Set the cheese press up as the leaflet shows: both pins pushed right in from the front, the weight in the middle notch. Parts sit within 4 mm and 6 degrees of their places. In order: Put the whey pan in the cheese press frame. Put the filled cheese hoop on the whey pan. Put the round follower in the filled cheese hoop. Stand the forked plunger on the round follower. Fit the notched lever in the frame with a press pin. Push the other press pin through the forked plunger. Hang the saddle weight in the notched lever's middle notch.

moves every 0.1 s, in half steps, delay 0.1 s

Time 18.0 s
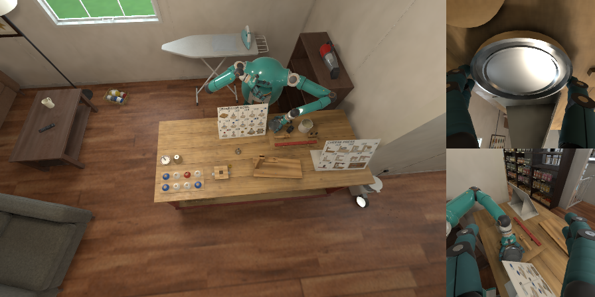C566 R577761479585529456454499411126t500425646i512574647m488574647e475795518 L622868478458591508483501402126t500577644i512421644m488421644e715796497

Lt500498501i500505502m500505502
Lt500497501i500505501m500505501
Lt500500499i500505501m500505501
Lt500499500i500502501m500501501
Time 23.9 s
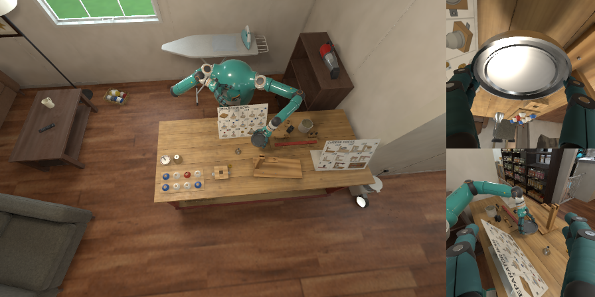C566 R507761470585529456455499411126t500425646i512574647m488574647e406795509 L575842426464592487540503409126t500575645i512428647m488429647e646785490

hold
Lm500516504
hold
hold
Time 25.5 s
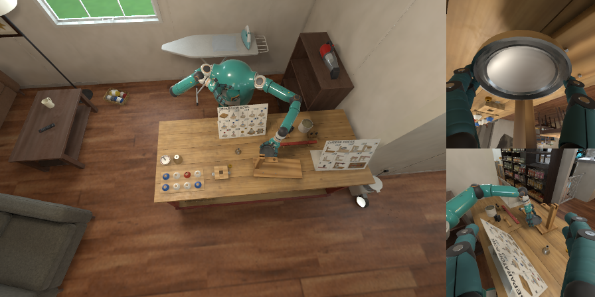C566 R507761470585529456455499411126t500425646i512574647m488574647e405795509 L594852400473592473571500429126t500575645i512428647m488429647e642791485

L531538421497470501500
L518532435497476501500
L511522451498484499500
L505508475498492499500
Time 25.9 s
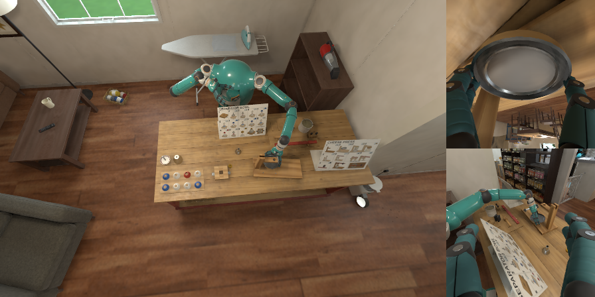C566 R507761470585529456455499411126t500425646i512574647m488574647e405795509 L600859384478592467583500445126t500575645i512428647m488429647e634799476

L502502492
hold
hold
L489508487
L481516473
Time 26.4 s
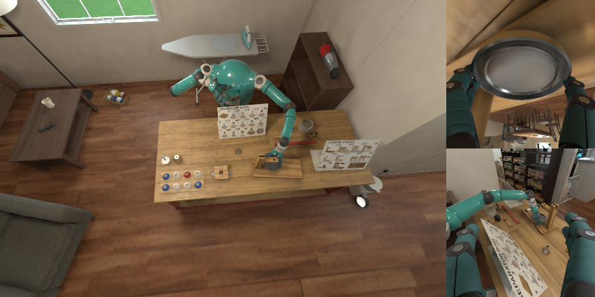C566 R507761471585529456455499411126t500425646i512574647m488574647e405795509 L600860382479592466584500446126t500575645i512428647m488429647e631800474

L478522469
L481520473499500502500
L488520484
L497522494
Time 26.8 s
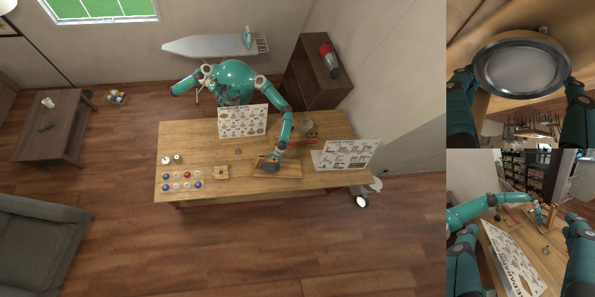C566 R507761470585529456455499411126t500425646i512574647m488574647e405795509 L596864377479592467584500446126t500575645i512428646m488429647e624803469

hold
L500512500t500484505m500517504
hold
hold
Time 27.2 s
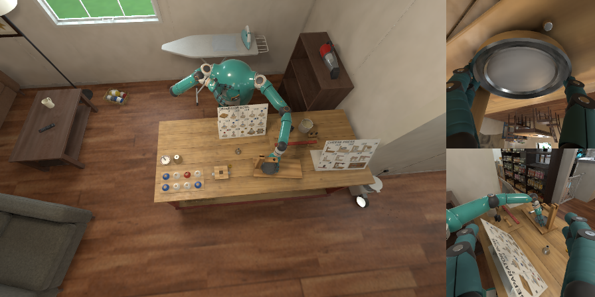C566 R507761471585529456455499411126t500425646i512574647m488574647e405795509 L595865375477591467584502446126t500575646i512427646m488429647e623805468

L500508500t500488504i500511503m500513504
L500504500499500497500t500496501i500504501m500504501
L500502500t500501500i500499500m500499500
L500500500t500502499i500497500m500498500
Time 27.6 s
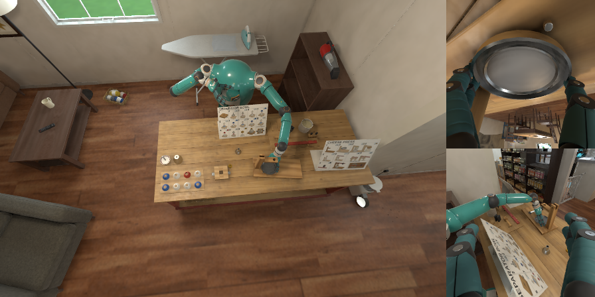C566 R507761470585529456455499411126t500425646i512574647m488574647e405795509 L595866375476591467584503447126t500575645i512427646m488428647e623805468

L500498500498500499500t500503499i500496500m500497500
L501494503t500504498i500496499m500496499
L505482507t500506496i500494496m500493496
L509466512t500504498i500496497
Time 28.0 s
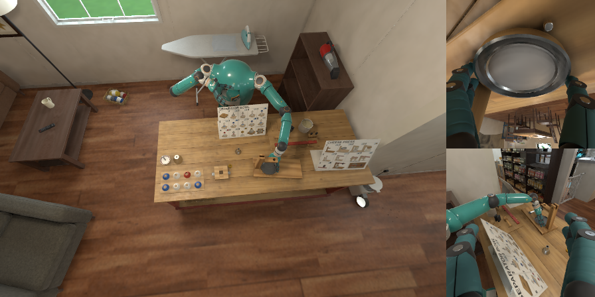C566 R507761471585529456455499411126t500425646i512574647m488574647e405795509 L595865376477591467584502447126t500579644i512423646m488425646e623805468

L514450517
L513444521m500498499
L512446520
L511454518
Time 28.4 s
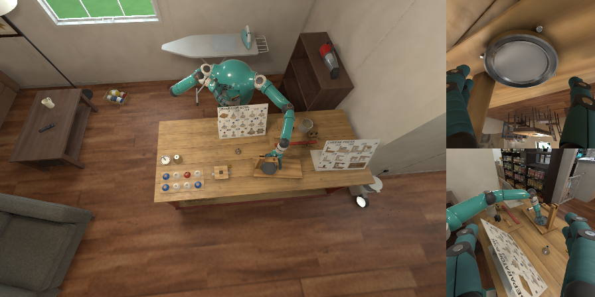C566 R507761471585529456455499411126t500425646i512574647m488574647e405795509 L598856379477591466585502447126t500583642i512419643m488419643e628799472

L507472508
hold
hold
hold
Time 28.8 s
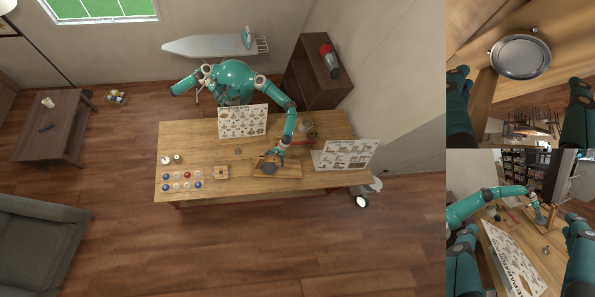C566 R507761471585529456455499411126t500425646i512574647m488574647e405795509 L599849381477591467584502447126t500583642i512419643m488419643e631796474

hold
L502496501493502508500t500492504i500506503m500505503
L503490499487504516500
L507484499478506522500m500505503
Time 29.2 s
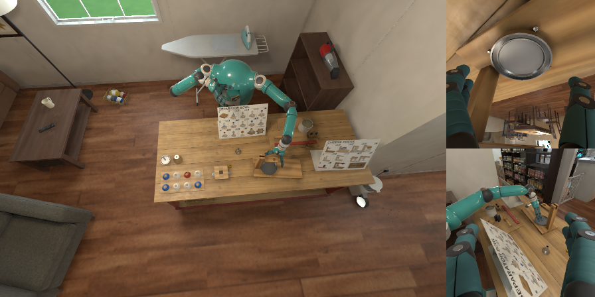C566 R507761470585529456455499411126t500425646i512574647m488574647e405795509 L599849381475590465584503446126t500581643i512420643m488420643e632796474

L509478500471510527500t500497501i500504502m500505502
L514472503467512530500t500500499i500501500m500502500
L518466505465512531500t500495501i500505502m500506502
L524460511462512527500t500501500i500503501m500502501
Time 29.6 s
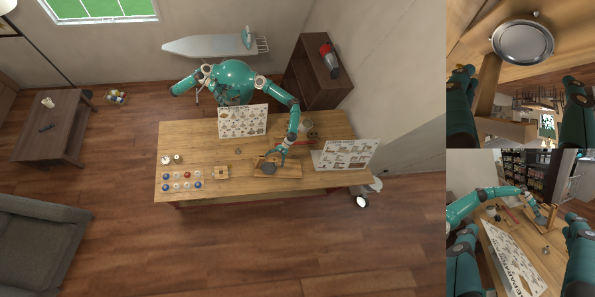C566 R507761471585529456455499411126t500425646i512574647m488574647e405795509 L600845381459578453580507441126t500575646i512425646m488425646e641798483

L531456518459514520500t500501500i500501501m500500501
L538450526455516514500t500502500m500499500
L545448534454516509500e537504562
L550446542453516499500e534494562
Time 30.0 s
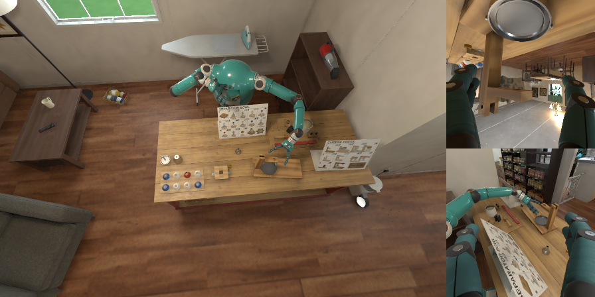C566 R507761470585529456455499411126t500425646i512574647m488574647e405795509 L607834384440550438572500431126t500575646i512427647m488427647e649800495

L553448545453514490500t500499500
L553450548457512483500
L554460551462510479500
L556462552463508472500
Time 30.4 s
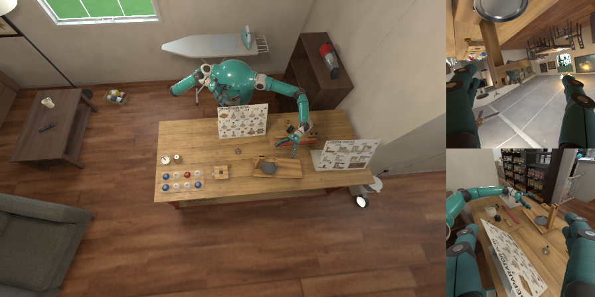C566 R507761471585529456455499411126t500425646i512574647m488574647e405795509 L618822394436531430564472429126t500574646i512427647m488427647e656798509

L557464557462506465500
L562462562463506459500
L567464569466506451500
L570468576466504442500
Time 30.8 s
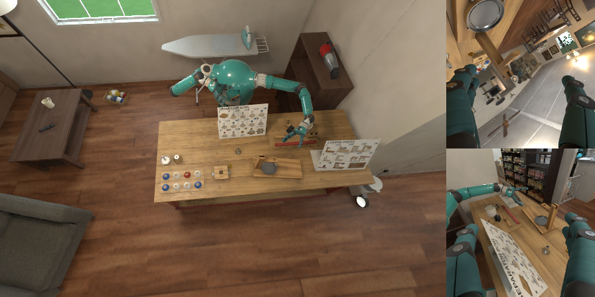C566 R507761470585529456455499411126t500425646i512574647m488574647e405795509 L631814406440527425549438438126t500574646i512427647m488427647e661799524

L571474578469504437500
L571480578473506434500
L569488578477508434500
L566496578481508432500
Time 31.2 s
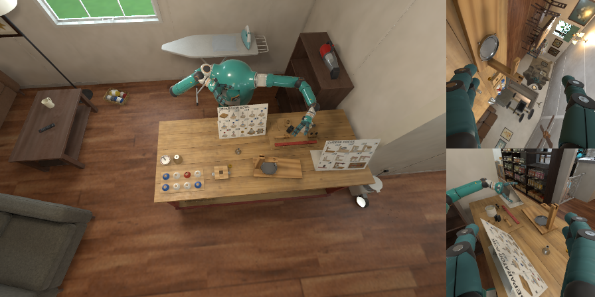C566 R507761471585529456455499411126t500425646i512574647m488574647e405795509 L644808420449533420517413454126t500574646i512427647m488427647e663801542

L563504579484508431500
L562510578488510431500
L559518579492510432500
L556526580494512433500
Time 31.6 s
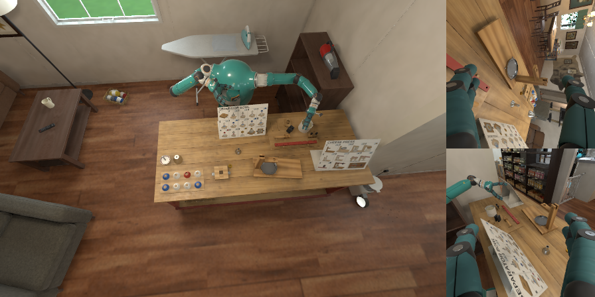C566 R507761471585529456455499411126t500425646i512574647m488574647e405795509 L661809439466545417462413468126t500574646i512427647m488427647e662805557

L556538580496512434500
L552546579498512435500
L547554576501514436500
L541562574504514443500
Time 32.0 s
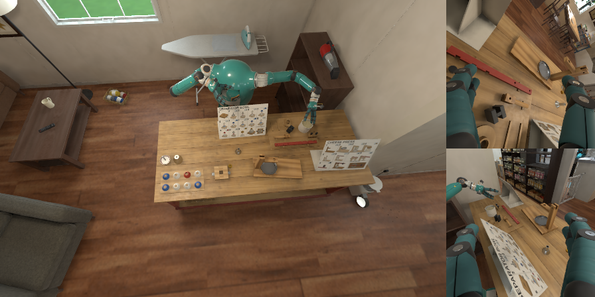C566 R507761470585529456455499411126t500425646i512574647m488574647e405795509 L674817457485554417422442477126t500574646i512427647m488427647e657810571

L536572571504514447500
L532578566503512454500
L526582560504512461500
L521582553503510465500
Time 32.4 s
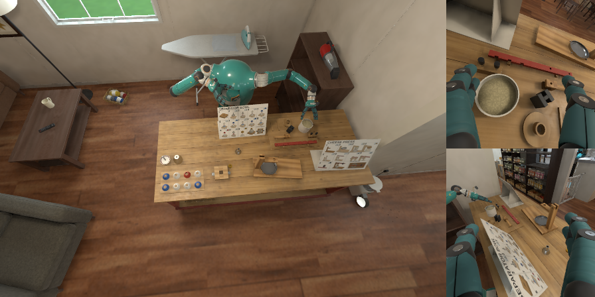C566 R507761470585529456455499411126t500425646i512574647m488574647e405795509 L682832472500558419404478484126t500574646i512427647m488427647e650818583

L514570540503508474500
L508550527503506483500
L504526514502502492500
L502508505
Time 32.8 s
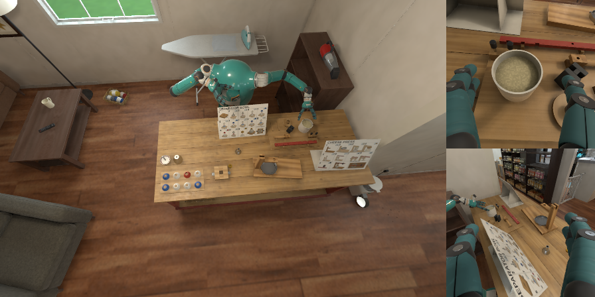C566 R507761471585529456455499411126t500425646i512574647m488574647e405795509 L686846481506559420400498491126t500574646i512427647m488427647e643826590

L500502500500500500500
L500500500
hold
L501502498t500496500i500504500m500504500
L502516488
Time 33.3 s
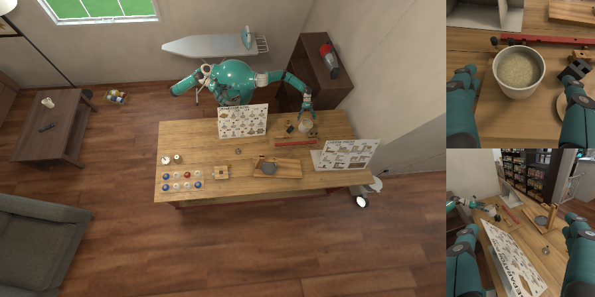C566 R507761470585529456455499411126t500425646i512574647m488574647e405795509 L686847482507559420400499491126t500574646i512427647m488427647e642826590

L505530475t500496500i500504500m500504500
L506538469t500497499i500504499m500504499
L506540469500502500500t500497500i500504500
L504532472t500497500i500504500m500504500
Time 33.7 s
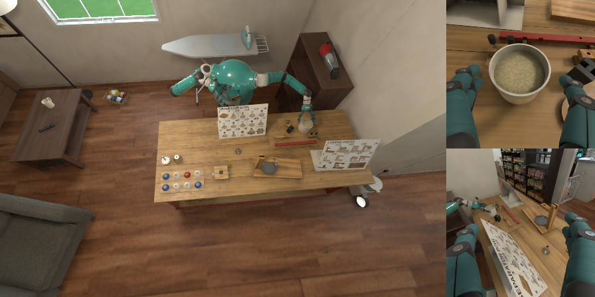C566 R507761470585529456455499411126t500425646i512574647m488574647e405795509 L687853477507559420400499491119t500569646i512432647m488433647e643829587

L502524480t500497500i500505500m500505500
L501514489t500497500m500505500
Lt500497500i500504500m500505500
Lt500497500i500504500m500505500
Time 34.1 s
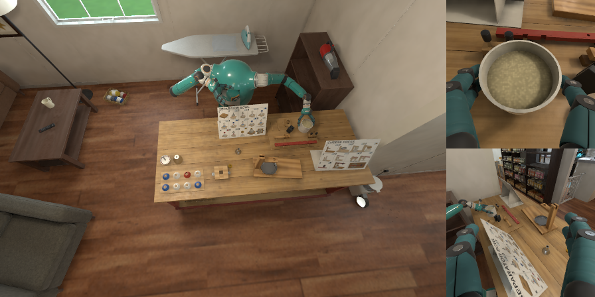C566 R507761470585529456455499411126t500425646i512574647m488574647e405795509 L688858473506559419400499492110t500565646i512438647m488439647e644832583

Lt500497500i500504500m500505500
Lt500497500i500504500m500505500
Lt500497500i500504500m500505500
Lt500497500i500504500m500501500
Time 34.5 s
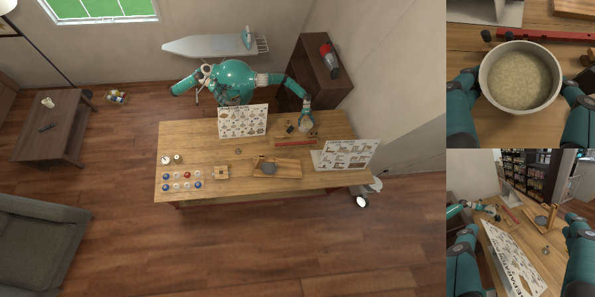C566 R507761470585529456455499411126t500425646i512574647m488574647e405795509 L688858473506559420400499491101t500561646i512443647m488443646e644832583

Lt500496500i500505500m500499500
Lt500496499i500499500m500499500
Lt500500499i500501500m500502500
Lt500490501i500510501m500510501
Lt500479501i500520501m500519501
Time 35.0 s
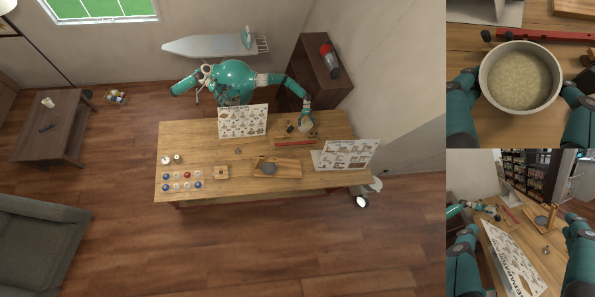C566 R507761470585529456455499411126t500425646i512574647m488574647e405795509 L688858473506559420400499491097t500558645i512444647m488444646e644832583

Lt500470499i500525500m500525500
hold
L498498499t500470498i500525499m500524499
L500488500
L500472500
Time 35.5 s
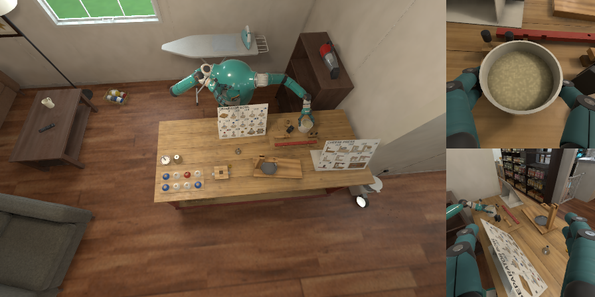C566 R507761470585529456455499411126t500425646i512574647m488574647e405795509 L688858473506559420400499491093t500556646i512446647m488446647e644832583

L500454500
L497448501
L499450502
L500458500
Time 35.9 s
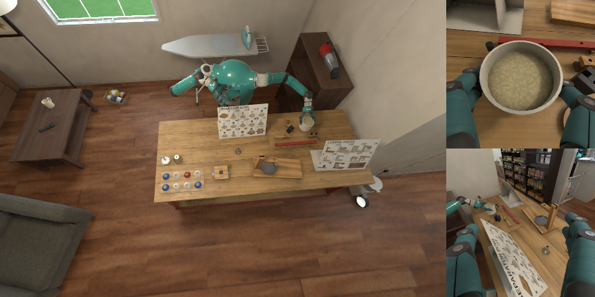C566 R507761470585529456455499411126t500425646i512574647m488574647e405795509 L687850473506559420400499491093t500556646i512446647m488446647e646828583

L500476500
hold
hold
L484486488498502499500
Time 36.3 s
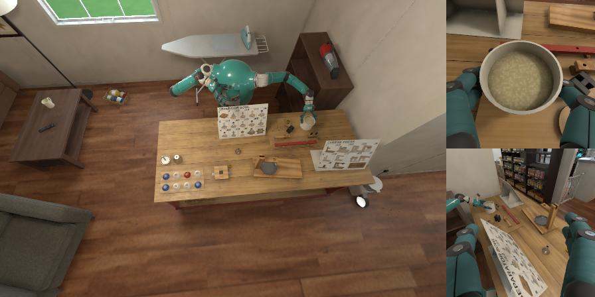C566 R507761470585529456455499411126t500425646i512574647m488574647e405795509 L688846473506559420400499491093t500556646i512446647m488446647e647825583

L466474474497506501500
L448462457497508501500
L438456447497510501500
L430454440497514501500
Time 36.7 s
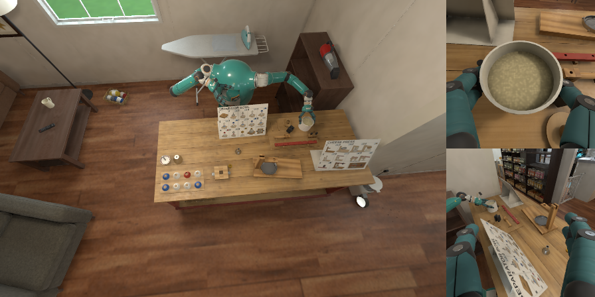C566 R507761470585529456455499411126t500425646i512574647m488574647e405795509 L679840466502558419400498496093t500556646i512446647m488446647e649824581

L428456437496514503500
L428462432496514503500
L427466429496514500500
L427472429496514500500
